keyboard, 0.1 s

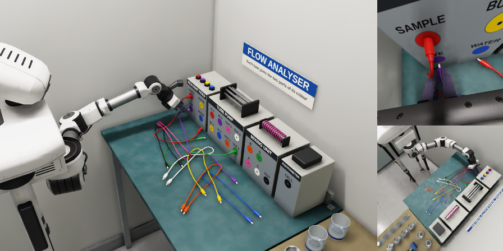R -24 959 1467, 57 75 33, 49 0 -87, 10. Base. Camera 1028, 0 58 81, 100 0 0

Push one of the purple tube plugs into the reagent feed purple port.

> d3 w2 x10
